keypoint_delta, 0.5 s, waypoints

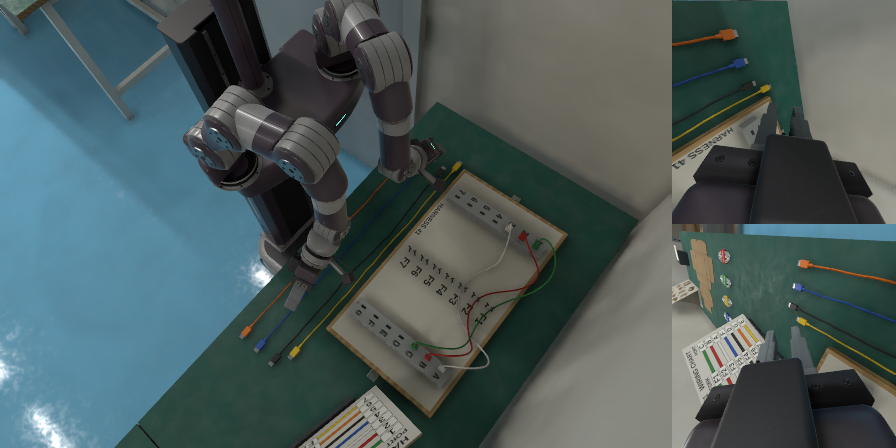R -215 1135 340, -48 69 -54, 14 67 73, 22. L 143 1132 720, 49 68 54, 70 -68 21, 22. Base. Camera 1305, -9 90 42, 99 10 0

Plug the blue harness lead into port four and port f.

R425563477522503488458462489 L455563535513504481504461545 B500500500
